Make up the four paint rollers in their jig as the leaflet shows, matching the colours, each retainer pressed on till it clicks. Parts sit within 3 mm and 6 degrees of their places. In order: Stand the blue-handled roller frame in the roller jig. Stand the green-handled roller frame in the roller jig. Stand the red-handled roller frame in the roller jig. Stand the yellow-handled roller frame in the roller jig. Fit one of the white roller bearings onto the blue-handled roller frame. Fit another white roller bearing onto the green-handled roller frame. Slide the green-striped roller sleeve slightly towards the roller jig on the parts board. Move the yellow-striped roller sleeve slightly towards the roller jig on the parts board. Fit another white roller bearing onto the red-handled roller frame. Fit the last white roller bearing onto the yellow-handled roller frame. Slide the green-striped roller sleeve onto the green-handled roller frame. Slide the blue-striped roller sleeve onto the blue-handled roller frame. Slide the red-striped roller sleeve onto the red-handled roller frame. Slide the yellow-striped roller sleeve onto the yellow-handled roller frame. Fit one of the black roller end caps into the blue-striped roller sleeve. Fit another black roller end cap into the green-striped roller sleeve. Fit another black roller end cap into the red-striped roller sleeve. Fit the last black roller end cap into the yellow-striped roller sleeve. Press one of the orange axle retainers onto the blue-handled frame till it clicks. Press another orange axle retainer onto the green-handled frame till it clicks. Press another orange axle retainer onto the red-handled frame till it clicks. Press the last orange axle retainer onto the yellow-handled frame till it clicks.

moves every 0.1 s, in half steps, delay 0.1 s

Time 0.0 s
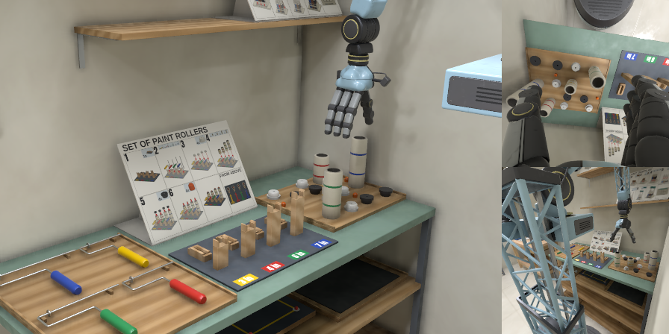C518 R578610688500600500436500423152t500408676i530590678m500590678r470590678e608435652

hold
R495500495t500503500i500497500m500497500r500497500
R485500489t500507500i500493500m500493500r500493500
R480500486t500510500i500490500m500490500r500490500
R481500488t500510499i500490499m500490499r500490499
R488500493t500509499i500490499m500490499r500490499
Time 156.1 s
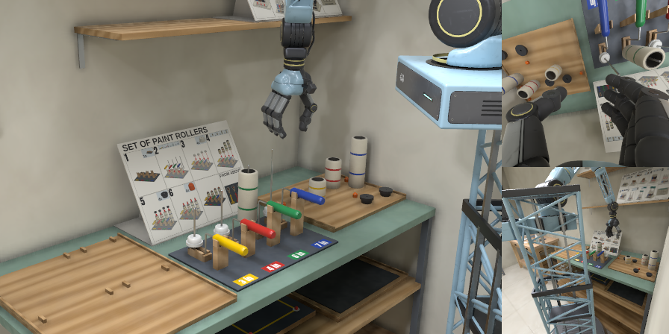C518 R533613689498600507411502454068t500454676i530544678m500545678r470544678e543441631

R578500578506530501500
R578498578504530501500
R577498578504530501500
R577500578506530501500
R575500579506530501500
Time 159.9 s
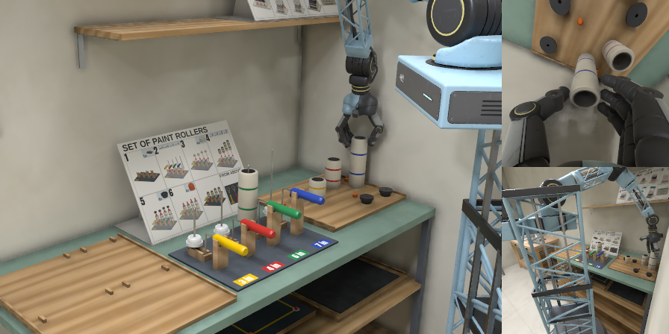C518 R595641753508598519407500537052t500461676i530535678m500536678r470535678e565482673

Rt500511497i500495499m500493498r500495499
Rt500513497i500494499m500492499r500494499
Rt500511498
Ri500496499m500488498r500496499
Rt500506499i500498500m500490498r500498500
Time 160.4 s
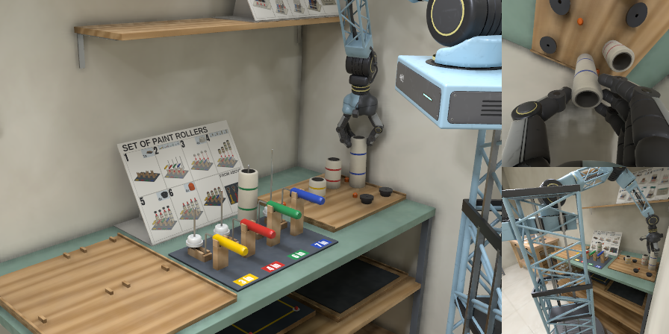C518 R595641753508598519407500537049t500466675i530529677m500538679r470530677e565482673

Rt500504500i500500501r500500501
R500490500t500501500i500502501m500492499r500502501
R500470500t500501500i500503501m500493499r500503501e493480489
R499440496t500501500e489460480
R496410493t500501500i500502500m500494499r500502500e484438467
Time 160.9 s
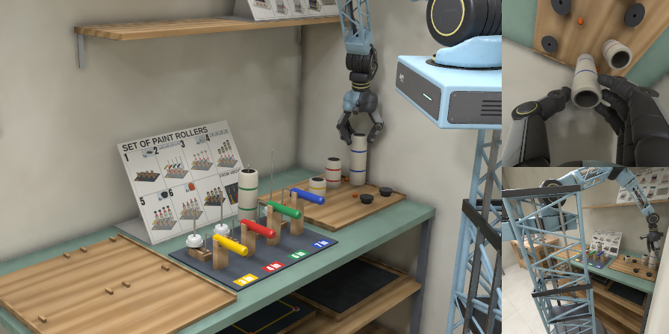C518 R595634753508598519407500537050t500464676i530530678m500537679r470530678e564477671

R484398483t500501500i500502500m500495499r500502500e479426456
R469404466e468426446
R450420448m500495499e458430438
R437438435t500503499i500499500m500494499r500499500e451440434
R431454426t500504499m500493499e449448432
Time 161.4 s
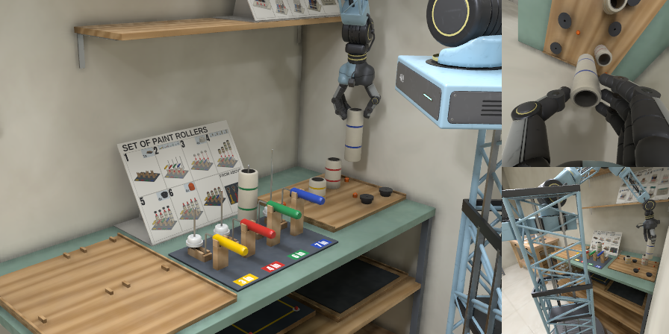C518 R585611743507598520407499537051t500463676i530532678m500537678r470532678e556457656

R428462423e448454430
R426464423498500500500e448458428
R426464423m500494499e449462424
R426464423m500495499
R426464423
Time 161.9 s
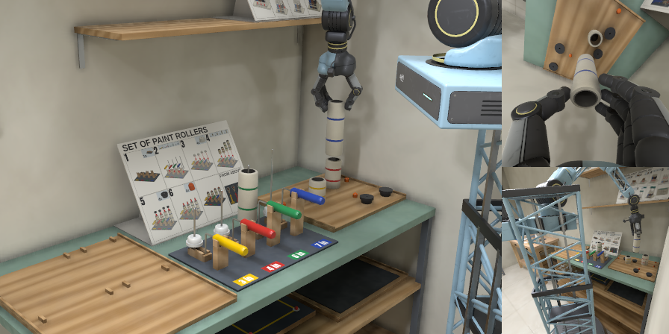C518 R566601722507598520407499537050t500463676i530531678m500536678r470531678e544445636

R426466423
R428466423t500503500
R428466423i500501500e456476410
R428464423
R426464423r500501500
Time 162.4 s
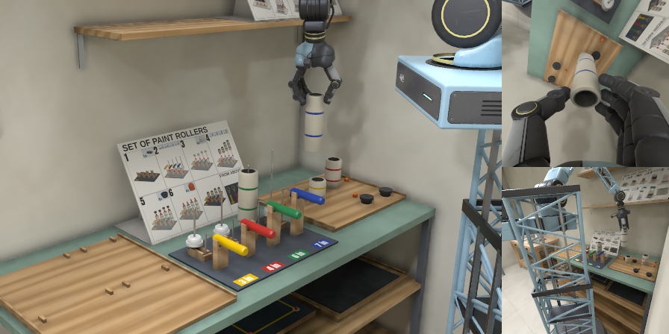C518 R546592701507598520407499537051t500462676i530531678m500536678r470531678e534436613

R428466423
R428466423t500503499
R426464423
R426468425e477494405
R431474426e478498411
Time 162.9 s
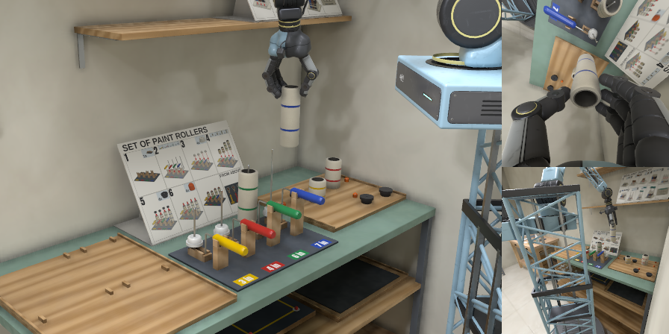C518 R528583682507598519407499537051t500462676i530532678m500536678r470532678e529431592

R445498443t500504499i500499500m500494499r500499500e480506441
R470532468e478520487
R487564491e473534523
R497582503e472540544
R498588500e474542554
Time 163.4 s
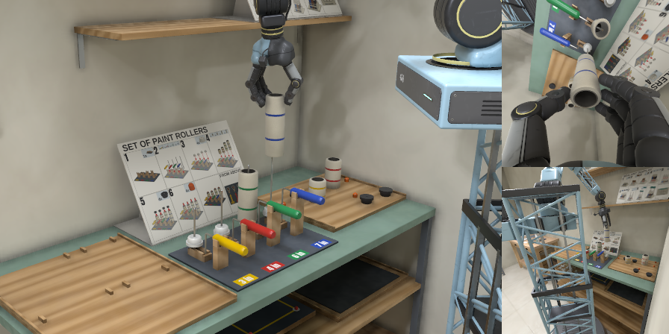C518 R519590672508598519407500537050t500463676i530531678m500536678r470531678e523435581

R500590498e477544557
R500590500m500495499e479546559
R500590502t500503500
R498586500i500501500
R500578500r500501500
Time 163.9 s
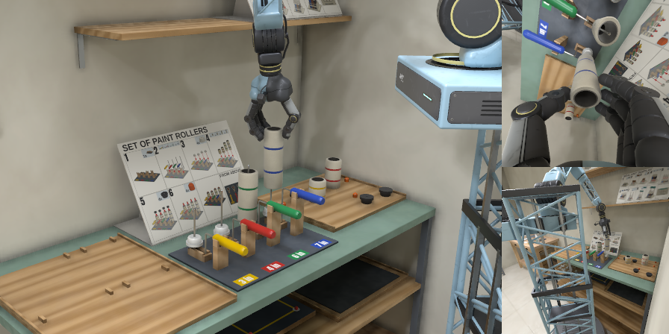C518 R518615672508598519407501537051t500463676i530531678m500536678r470531678e515448595

R500564500
R500544500
R498522499t500503499
R501508498
hold
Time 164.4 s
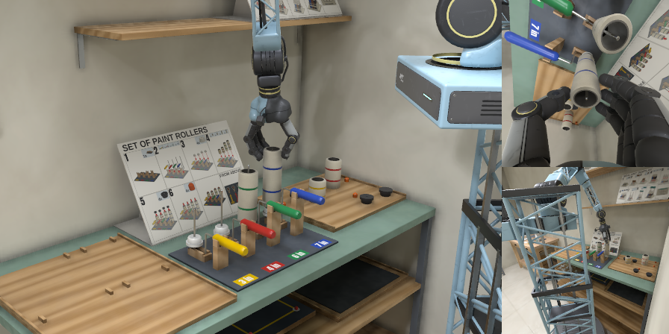C518 R518628672508598519407500537051t500462676i530532678m500536678r470532678e514457606

hold
Rt500504499i500499500m500494499r500499500
hold
hold
R498500500
R495504503
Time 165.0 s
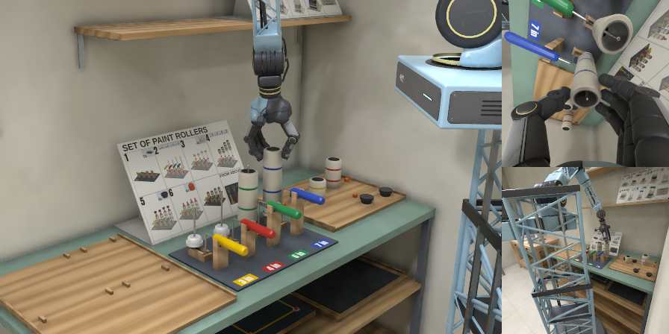C518 R518628672507598519407500537050t500463676i530531678m500536678r470531678e514457607

R495506503
R496508501t500503500
R498508500m500495499
R500508500i500501500r500501500
R502510500
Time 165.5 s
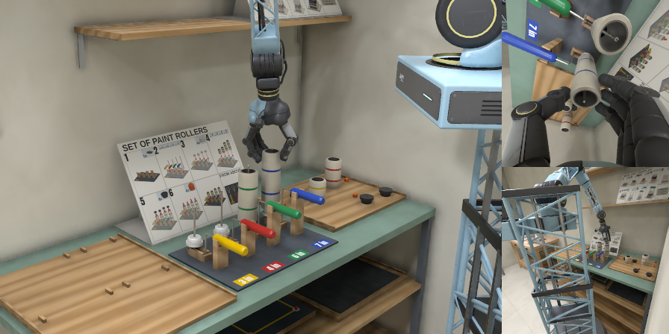C518 R517630672507598519407500537051t500462676i530531678m500536678r470531678e513458607

R502512500
R500512500t500503499
R500508498
R500504498
Rm500494499
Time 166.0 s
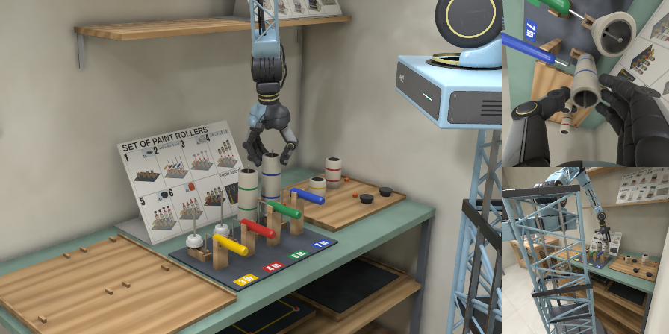C518 R517632672507598519407500537051t500462676i530532678m500536678r470532678e513460610

Rt500504499i500499500r500499500
hold
hold
Rt500502500m500497500
Rt500499500i500501500m500501500r500501500
hold
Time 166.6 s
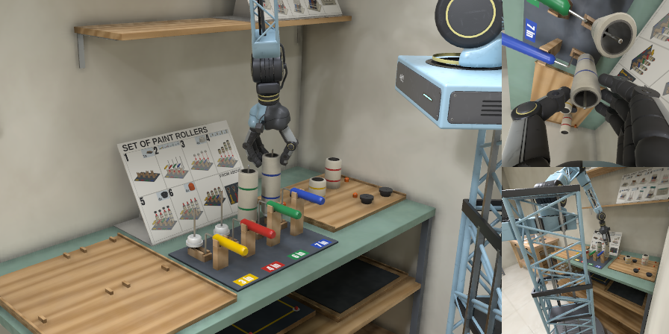C518 R517633672507598519407500537051t500462676i530531678m500537679r470531678e513460610

Rt500499500i500502500m500501500r500502500
Rt500498500i500502500m500501500r500502500
Rt500497500i500503500m500502500r500503500
Rt500494500i500507500m500505500r500507500
Rt500492500i500511500m500508499r500511500
Rt500494500m500505499
hold
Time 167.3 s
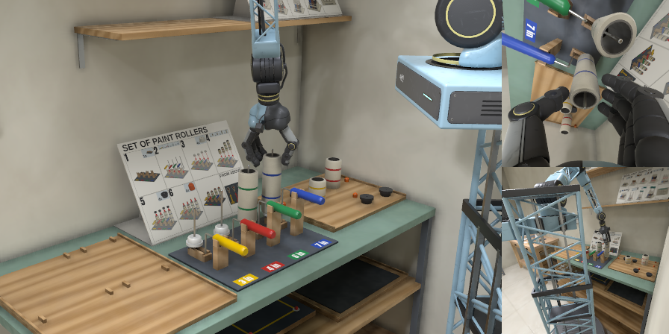C518 R517633672507598519407500537065t500456676i530540678m500544678r470540678e513460610

hold
hold
R502488500
R502468501e503480479
R509452510500498500500e512468481
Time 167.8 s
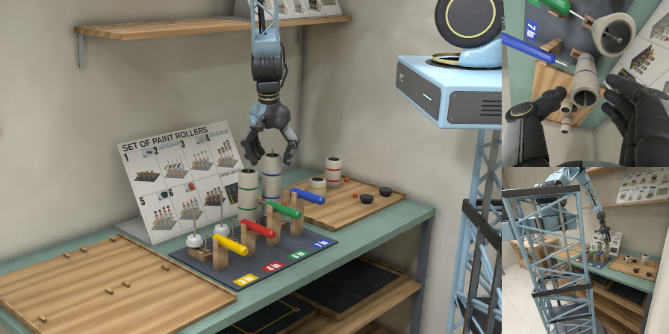C518 R517631672507598519407500537068t500454676i530544678m500544678r470544678e513460609

R518446522498494500500e523462494
R534462545499490502500e534470529
R547484565497488503500e545484565
R555500575496486501500e557492589
R556502577496486501500e564494596
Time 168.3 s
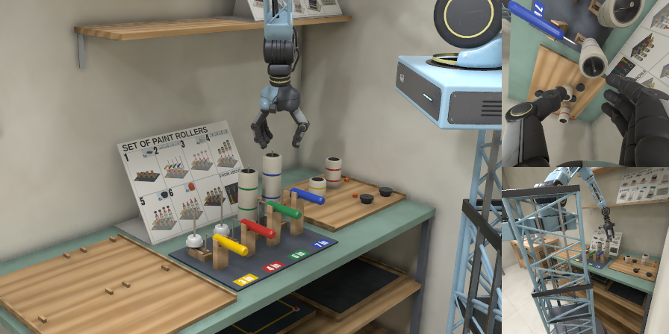C518 R525622683504598518405499530068t500454676i530544678m500545678r470544678e521452614

R558500579497486503500e568496593
R561500580497484505500e571500590
R563502583497484505500e574504585
R564502587497484503500e575508581
R564504585497484503500e572514575
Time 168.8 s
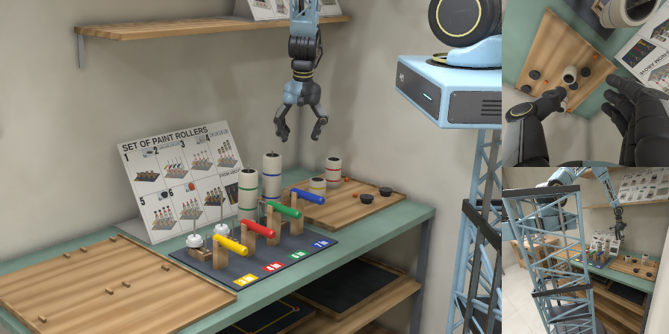C518 R541622706500599515401497515068t500454676i530544678m500545678r470544678e538452638

R563506583497484503500
R561512584497484503500
R561522584494484501500
R559532582494484501500
R556544577494486499500e537566561
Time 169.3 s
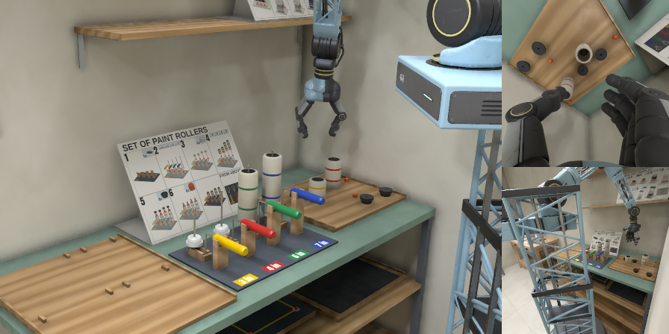C518 R558626728496599510400496500068t500454676i530544678m500545678r470544678e554459657

R552554572493486498500e528576555
R547564567493488498500e525586554
R543566560493490498500e522588548
R534562547495490497500
R525550535497492497500
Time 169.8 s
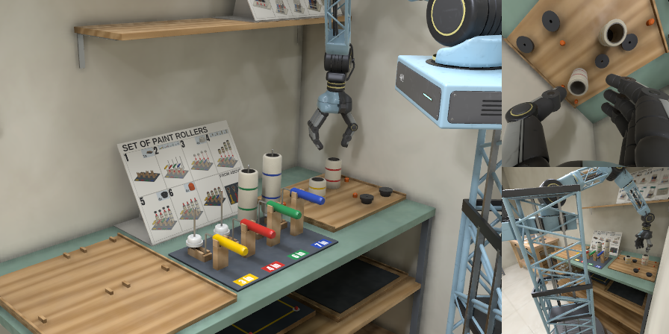C518 R571644748498600501401498488068t500454676i530544678m500545678r470544678e563485674

R516534523498496499500
R510520514500498498500
R505510505
hold
hold
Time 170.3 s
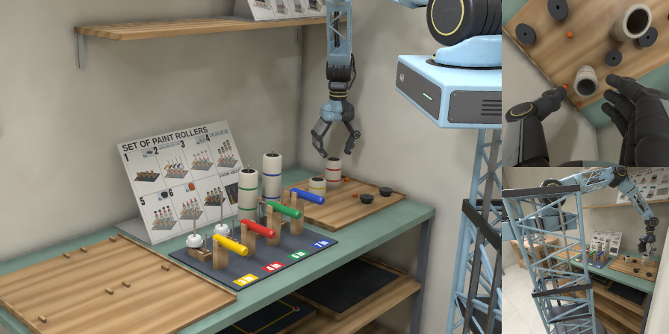C518 R574649751500600500401500485068t500454676i530544678m500545678r470544678e564492676

R500498500
hold
hold
hold
R498514500
R498530500
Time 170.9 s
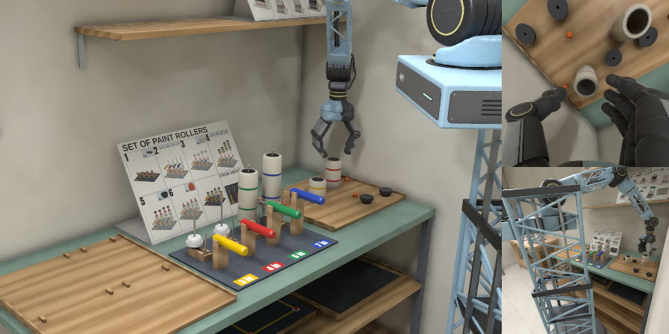C518 R574649751500600500401500485068t500454676i530544678m500545678r470544678e564492676

R500540500
R500540500
R500532498
R500522498
hold
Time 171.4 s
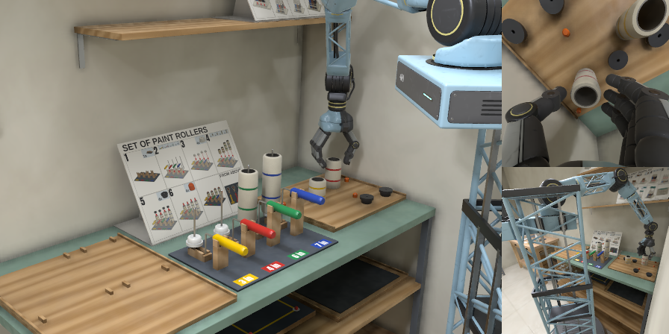C518 R574659751500600500401500485068t500454676i530544678m500545678r470544678e565501678

R500502500
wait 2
Rt500504500i500497500m500497500r500497500
Rt500507500i500493500m500493500r500493500
Rt500510500i500490500m500490500r500490500
Rt500502500i500499500m500499500r500499500
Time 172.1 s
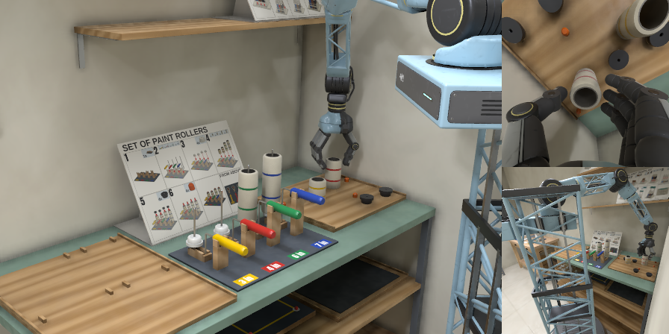C518 R574659751500600500401500485063t500456676i530542678m500542678r470542678e565501678

Rt500507499i500497500m500497500r500497500
Rt500502500m500500501r500498500
Ri500499500m500499500r500499500
Rt500506499i500497500m500496500r500497500
Rt500512497i500495499m500493498r500495499
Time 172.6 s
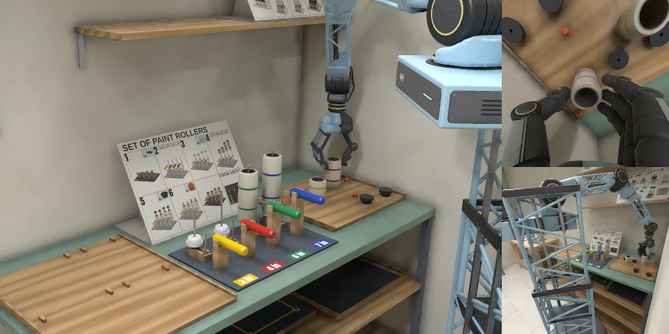C518 R574659751500600500401500485053t500462676i530536678m500538678r470536678e565501678

Rt500513497i500494499m500492499r500494499
Rt500512497i500494499m500490498r500494499
Rt500508498
Rt500506499i500499500m500490498r500499500
Rt500503500i500501501m500491499
